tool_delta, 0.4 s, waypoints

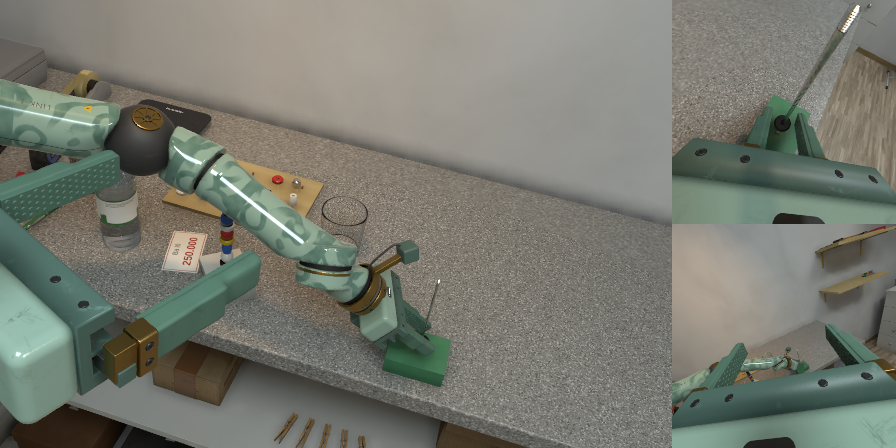R -72 252 290, 63 7 77, 77 3 -63, 110. L 209 740 639, 76 65 2, 3 -1 -100, 33. Base. Camera 1699, 7 64 76, 99 -11 0

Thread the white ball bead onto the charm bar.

R500500500 L492496474500500500500 B500500500
